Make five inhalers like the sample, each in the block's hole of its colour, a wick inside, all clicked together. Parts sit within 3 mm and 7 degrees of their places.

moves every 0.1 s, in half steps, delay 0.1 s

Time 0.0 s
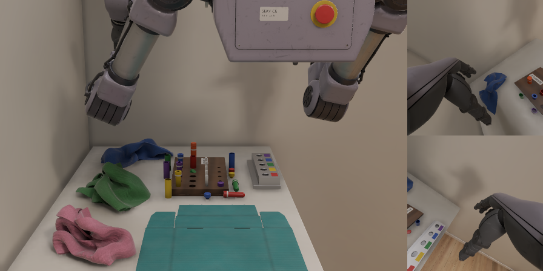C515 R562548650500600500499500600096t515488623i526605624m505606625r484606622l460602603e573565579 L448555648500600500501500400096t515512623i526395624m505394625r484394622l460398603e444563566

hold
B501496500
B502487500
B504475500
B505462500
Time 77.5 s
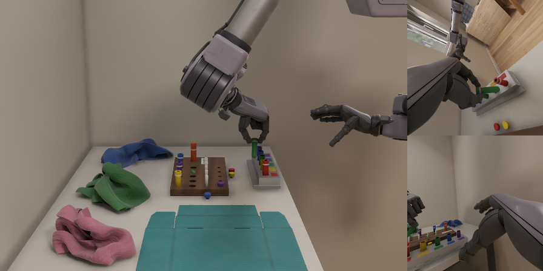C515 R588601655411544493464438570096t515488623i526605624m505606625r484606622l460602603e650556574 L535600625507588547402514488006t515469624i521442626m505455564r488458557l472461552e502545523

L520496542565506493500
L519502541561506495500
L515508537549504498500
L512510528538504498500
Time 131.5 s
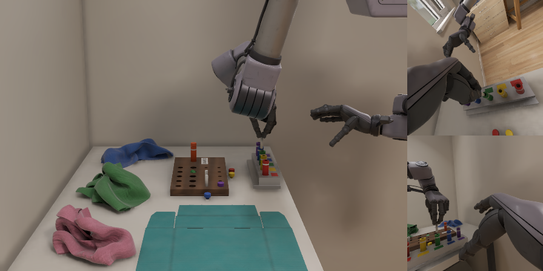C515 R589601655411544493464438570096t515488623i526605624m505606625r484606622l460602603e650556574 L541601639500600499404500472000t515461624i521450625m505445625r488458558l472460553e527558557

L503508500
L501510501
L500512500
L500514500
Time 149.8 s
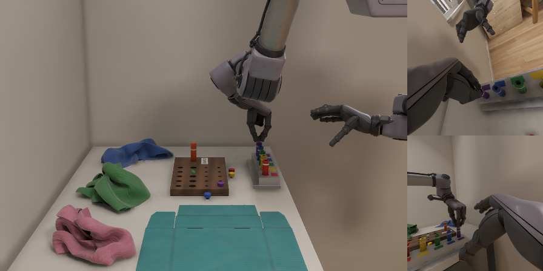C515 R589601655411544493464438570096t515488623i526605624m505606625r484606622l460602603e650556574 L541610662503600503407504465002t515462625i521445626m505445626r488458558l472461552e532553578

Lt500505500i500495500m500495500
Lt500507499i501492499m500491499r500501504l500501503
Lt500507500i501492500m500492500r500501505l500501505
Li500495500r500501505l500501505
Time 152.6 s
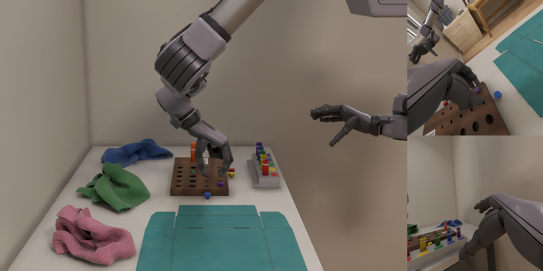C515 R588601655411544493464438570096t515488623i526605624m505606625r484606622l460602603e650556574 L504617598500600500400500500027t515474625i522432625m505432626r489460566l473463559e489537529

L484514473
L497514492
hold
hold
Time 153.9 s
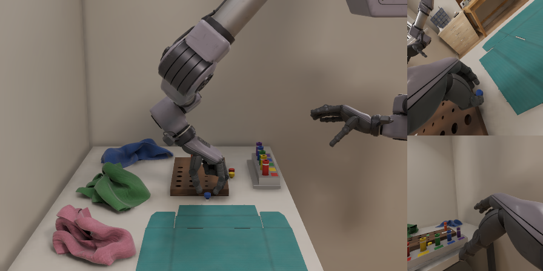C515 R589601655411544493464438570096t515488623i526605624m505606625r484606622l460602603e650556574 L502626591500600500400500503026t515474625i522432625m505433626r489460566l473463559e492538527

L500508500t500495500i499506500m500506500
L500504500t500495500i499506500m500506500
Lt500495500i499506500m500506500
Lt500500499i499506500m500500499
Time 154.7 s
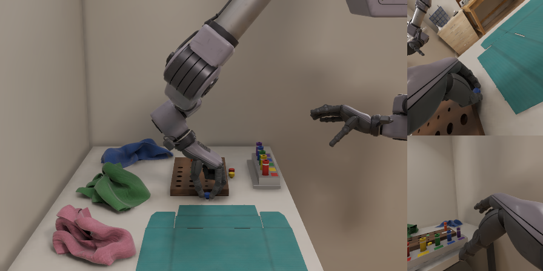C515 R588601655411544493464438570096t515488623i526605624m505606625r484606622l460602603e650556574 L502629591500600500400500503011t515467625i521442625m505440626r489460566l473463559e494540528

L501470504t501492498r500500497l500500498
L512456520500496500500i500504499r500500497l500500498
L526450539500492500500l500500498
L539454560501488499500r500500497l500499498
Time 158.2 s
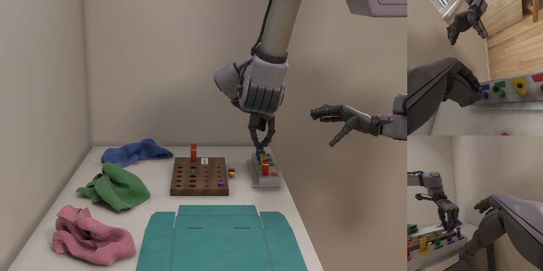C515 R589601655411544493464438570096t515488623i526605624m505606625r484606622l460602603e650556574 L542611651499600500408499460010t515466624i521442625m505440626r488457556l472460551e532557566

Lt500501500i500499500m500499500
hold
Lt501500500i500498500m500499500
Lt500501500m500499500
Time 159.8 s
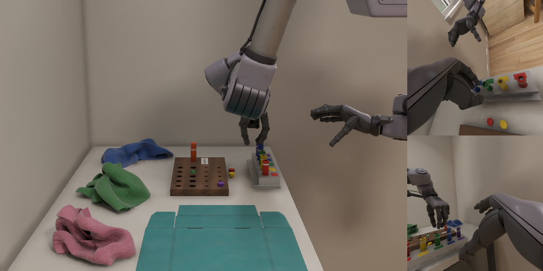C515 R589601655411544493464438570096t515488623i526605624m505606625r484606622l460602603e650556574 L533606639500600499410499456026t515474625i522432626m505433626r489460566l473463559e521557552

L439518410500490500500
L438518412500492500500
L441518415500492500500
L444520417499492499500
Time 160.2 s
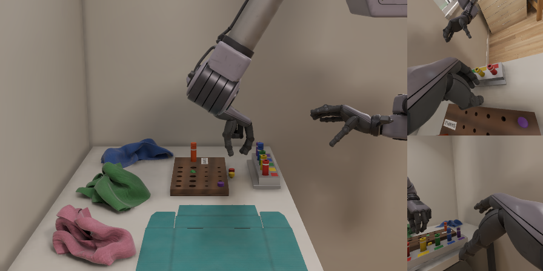C515 R589601655411544493464438570096t515488623i526605624m505606625r484606622l460602603e650556574 L523609623500600500413500450027t515474625i522432626m505433626r489460566l473463559e502547532

L451520427499492499500
L460518441501494499500
L474516464501496499500
L488516483500498500500
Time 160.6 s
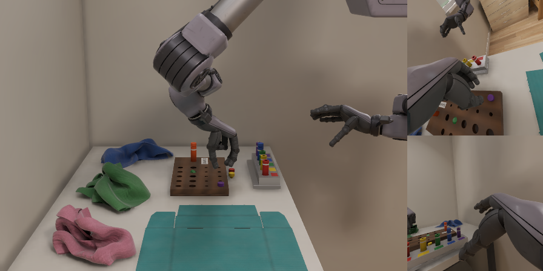C515 R588601655411544493464438570096t515488623i526605624m505606625r484606622l460602603e650556574 L511613606500600500416500445027t515474625i522432626m505433626r489460566l473463559e489533521

L499512496
hold
hold
hold
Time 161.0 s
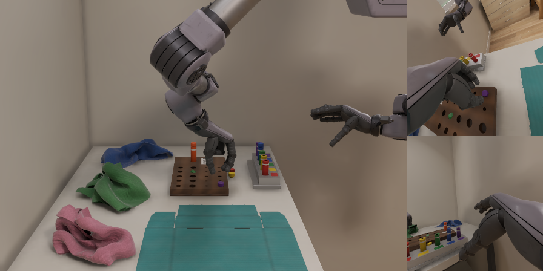C515 R589601655411544493464438570096t515488623i526605624m505606625r484606622l460602603e650556574 L510616603500600500417500445027t515474625i522432626m505433626r489460566l473463559e488532519

hold
L506518497
L511532494
L511538494
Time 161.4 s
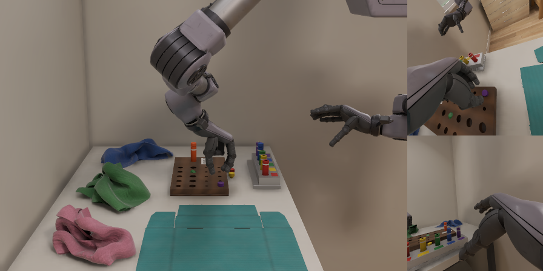C515 R589601655411544493464438570096t515488623i526605624m505606625r484606622l460602603e650556574 L509616604500600500417500445027t515474625i522432626m505433626r489460566l473463559e489534519

L503530497
L499524501
L500518500
L500510500
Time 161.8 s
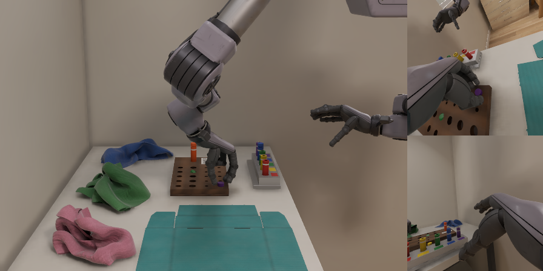C515 R588601655411544493464438570096t515488623i526605624m505606625r484606622l460602603e650556574 L511624603500600500417500445027t515474625i522432626m505433626r489460566l473463559e495539520

hold
Lt500497500i500503500m500503500
Lt500495500i499506500m500506500
Lt500494500
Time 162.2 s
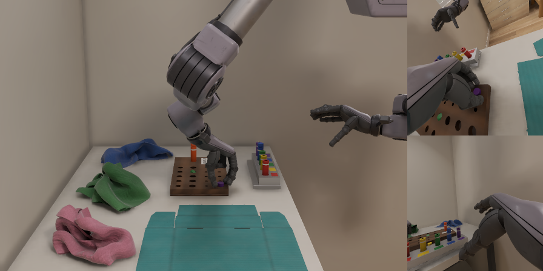C515 R588601655411544493464438570096t515488623i526605624m505606625r484606622l460602603e650556574 L511625603500600500417500445026t515474625i522433626m505433626r489460566l473463559e496540520

Lt500494500i499506500m500506500
Lt500494500i499506500m500506500
Lt500493499i499506499m500506499
Lt500492499i499507499m500501499
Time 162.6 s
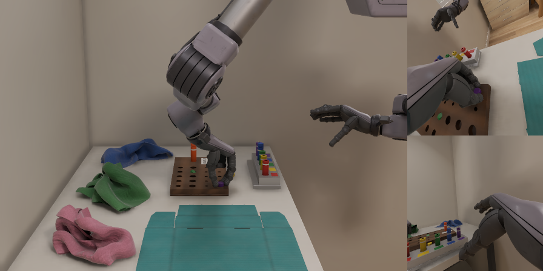C515 R588601655411544493464438570096t515488623i526605624m505606625r484606622l460602603e650556574 L511624603500600500417500445014t515469625i522440626m505440626r489460566l473463559e496540520

Lt500494498i500502499m500503498
Lt501490497i500503499m500505498r500500498l500500498
Lt501490497i500504498m500506498r500500497
Lr500500497l500500497
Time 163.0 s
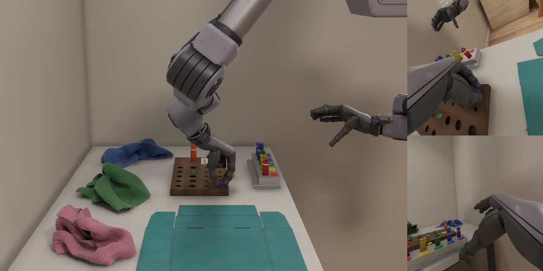C515 R588601655411544493464438570096t515488623i526605624m505606625r484606622l460602603e650556574 L511625603500600500417500445011t515468625i521442626m505441626r489460565l473463559e496540520

Lr500500497
Lr500500497l500500498
Lr500500497l500500498
hold
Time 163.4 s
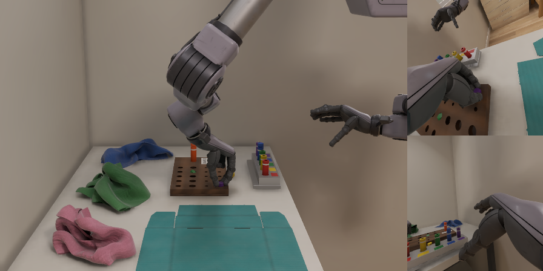C515 R588601655411544493464438570096t515488623i526605624m505606625r484606622l460602603e650556574 L511625603500600500417500445010t515468625i521443625m505442626r489460561l473463556e496540520

L503500500r500499498l500499498
L500490500
L503480506
L513470530500498500500r500499499l500499499
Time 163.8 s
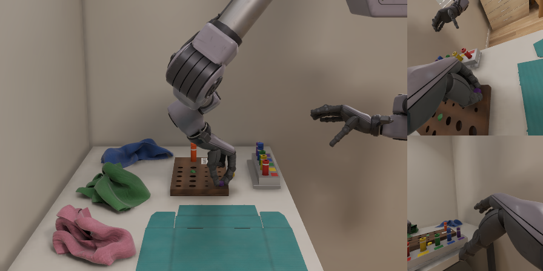C515 R589601655411544493464438570096t515488623i526605624m505606625r484606622l460602603e650556574 L511623603500600500417500445010t515468625i521443625m505442626r488459558l473462553e495540520

L530468558
L542466580500496500500
L546464590500496500500
L548464594500496500500
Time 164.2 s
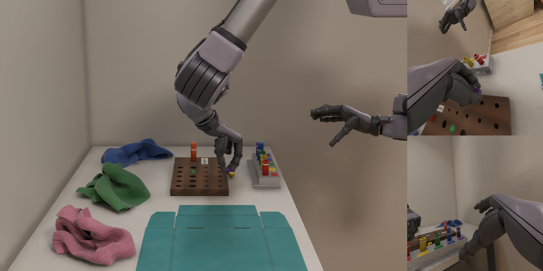C515 R589601655411544493464438570096t515488623i526605624m505606625r484606622l460602603e650556574 L517617615500600500418500443010t515468625i521443625m505442626r488458558l473461552e499544525

L548468594500496500500
L548470594500496500500
L548470594500496500500
L549470596500496500500
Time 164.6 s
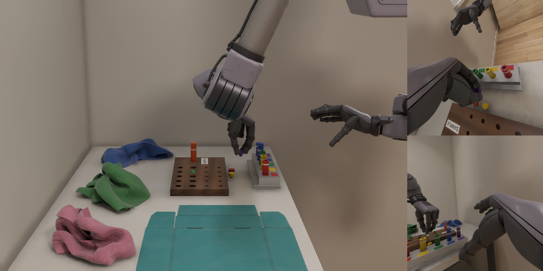C515 R589601655411544493464438570096t515488623i526605624m505606625r484606622l460602603e650556574 L527610634501600500419500441010t515468625i521443625m505442626r488458558l473461552e513554541

L549472596500496500500
L546478590501496501500
L546484587501496501500
L536496569
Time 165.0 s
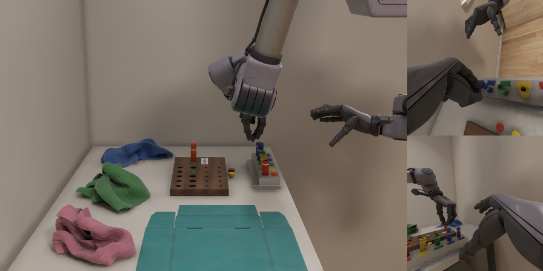C515 R589601655411544493464438570096t515488623i526605624m505606625r484606622l460602603e650556574 L537605654501600500421500439010t515468625i521443625m505442626r488458558l473461552e527557560

L528508552
L513516527
L503516508500498500500
L499510499
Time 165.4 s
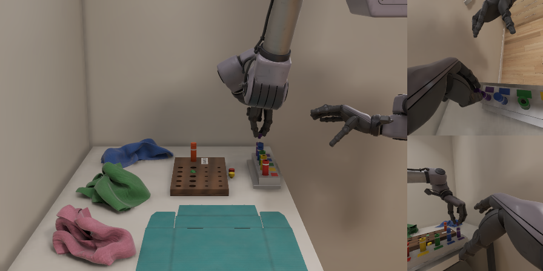C515 R589601655411544493464438570096t515488623i526605624m505606625r484606622l460602603e650556574 L542607663500600500422500438010t515468625i521443625m505442626r488458558l473461552e535556571

L499504499
hold
hold
L500502500
L501504499
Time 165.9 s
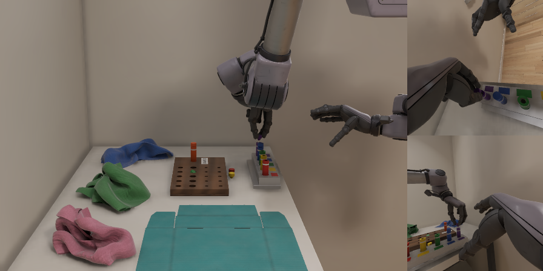C515 R589601655411544493464438570096t515488623i526605624m505606625r484606622l460602603e650556574 L542607663500600500422500437010t515468625i521443625m505442626r488458558l473461552e535556571

L503506500
L503508500
L500510500
L500512500
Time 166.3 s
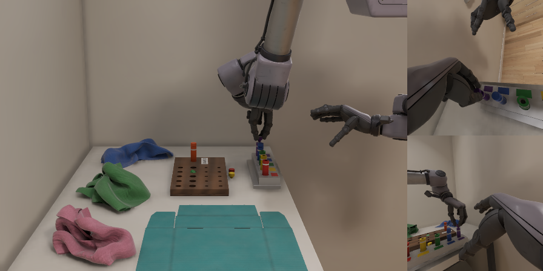C515 R589601655411544493464438570096t515488623i526605624m505606625r484606622l460602603e650556574 L542609663500600500422500437010t515468625i521443625m505442626r488458558l473461552e536556571

hold
hold
hold
Lm500505498
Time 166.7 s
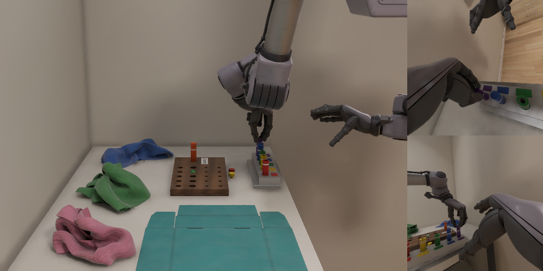C515 R589601655411544493464438570096t515488623i526605624m505606625r484606622l460602603e650556574 L542610663500600500422500437010t515468625i521443625m505442626r488458558l473461552e536556571

Lt501496499i500502500m500502499
Lt500501500i500499500m500499500
hold
hold
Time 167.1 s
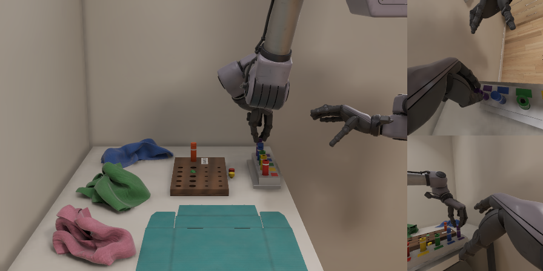C515 R589601655411544493464438570096t515488623i526605624m505606625r484606622l460602603e650556574 L542610663500600500422500437013t515469625i521442626m505441626r488458558l473461552e536556571

Lt500501500i500499500m500499500
Lt500502500i500498500m500498500
Lt500505500i501494500m500494500r500500501l500500501
Lt500503500r500501504l500501504
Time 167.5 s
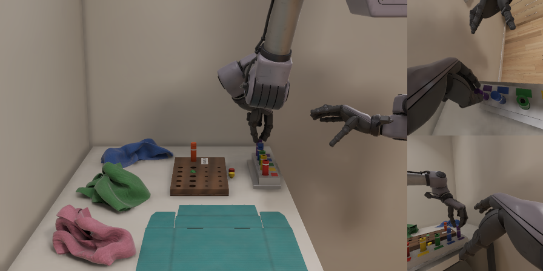C515 R589601655411544493464438570096t515488623i526605624m505606625r484606622l460602603e650556574 L542610663500600500422500437016t515471625i522440625m505439626r488458558l473461552e536556571

Lt500500499m500497499r500501505l500501505
Lt500497499i500501500m500501499r500501505l500501504
L500488500t500501500i500497500m500498500r500501504l500501503
L500470500t500503500m500497500r500501503
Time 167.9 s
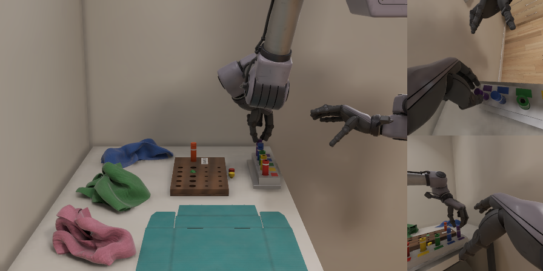C515 R589601655411544493464438570096t515488623i526605624m505606625r484606622l460602603e650556574 L542610663500600500422500437020t515471624i522436625m505435625r489459563l473462558e536556571

L499468501
Lr500500501l500500501
L500496500
hold
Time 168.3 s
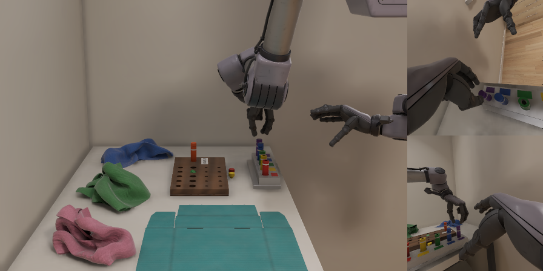C515 R589601655411544493464438570096t515488623i526605624m505606625r484606622l460602603e650556574 L542605663500600500422500437027t515474624i522432625m505432625r489460566l473463559e535556571

hold
Lt500502501i500497501m500501500
Lt500510502i501488502m500509494
Lt500523502i502475502m500522476
Lt500531499i503470499m500521461
Lt500527497i502477497m500513463
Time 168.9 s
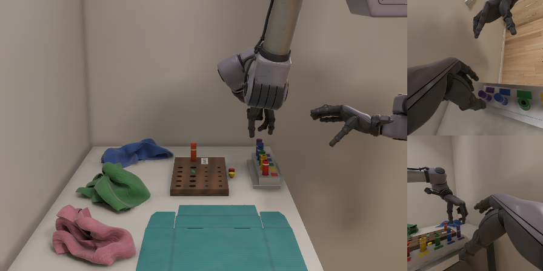C515 R589601655411544493464438570096t515488623i526605624m505606625r484606622l460602603e650556574 L542605663500600500422500437045t515491627i524412628m505450608r489460566l473463560e535556571

Lm500502479
Lm500501491
Lm500500495
Li500501500m500500496
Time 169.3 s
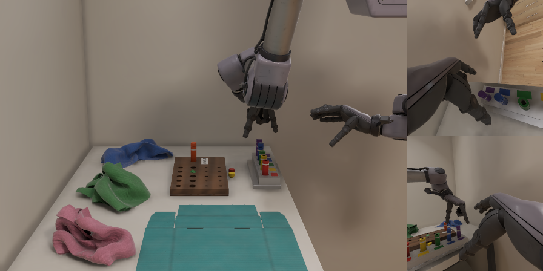C515 R589601655411544493464438570096t515488623i526605624m505606625r484606622l460602603e650556574 L542605663500600500422500437070t515511623i526397625m505457578r489460566l473463560e535556571

L496500496500496500500t500497501i499504501
L488498486500490500500t500493501i499507500
L480500475500484500500t500490501i499506499
L474502469500480500500t500490501i499506499
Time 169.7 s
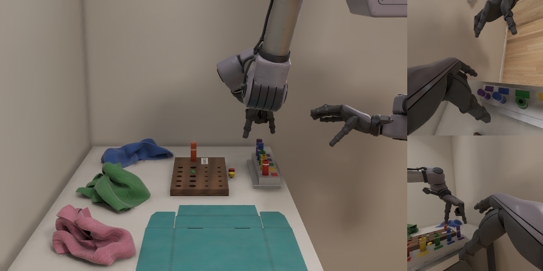C515 R589601655411544493464438569096t515488623i526605624m505606625r484606622l460602603e650556574 L540605661500600500425500434061t515507624i525405627m505457574r489460566l473463560e535556569

L471506466500476500500t500490500i499507499
L468508466500474500500t500490500i499509500
L468508464500474500500t500490500i499510500
L468508464500474500500t500490500i499510500
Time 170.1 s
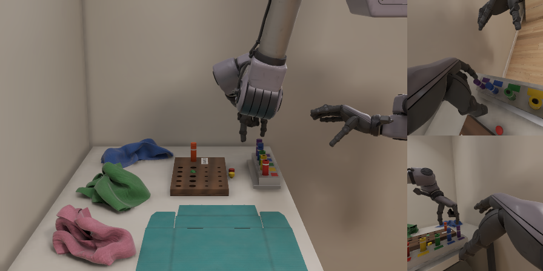C515 R589601655411544493464438570096t515488623i526605624m505606625r484606622l460602603e650556574 L534606654500600500437500422043t515494625i524415626m505457574r489460566l473463560e531558559

L470510465500476500500t500490500i499510500
L471510466501476501500t500491500i499510500
L471510466501476501500t500492500i499511500
L470510465500476500500t500492500i499505500
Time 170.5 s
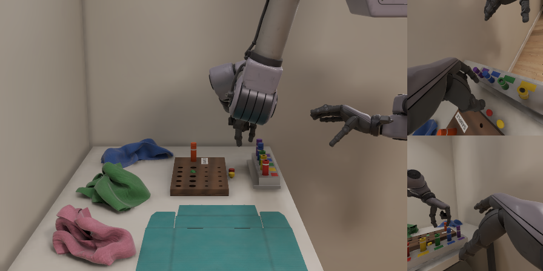C515 R588601655411544493464438569096t515488623i526605624m505606625r484606622l460602603e650556574 L528608647500600500452501412025t515482625i523428626m505457574r489460566l473463560e526559548

L470512465500474500500t500495500i500503500
L471514466499474501500t500497499i499506499m500500499r500500499l500500499
L473516468499476501500t500499500i500502500m500499500r500500501l500499500
L471516469500478500500t500497500i500501500m500499500
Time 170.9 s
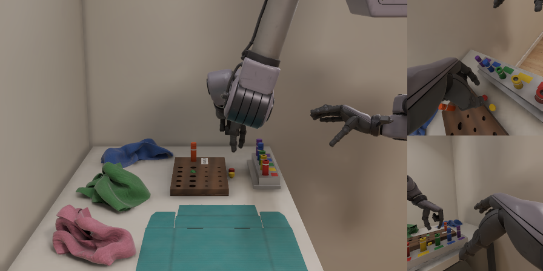C515 R589601655411544493464438570096t515488623i526605624m505606625r484606622l460602603e650556574 L522611639500600500469500405015t515476624i522435625m505457574r489460565l473463559e523558538

L476518471500480500500t500496499i500503499m500500499r500500499
L484518479500486500500t500499500i500499500m500501500r500500499
L491516489500492500500t500499500i500499500l500501500
L496516496r500500501
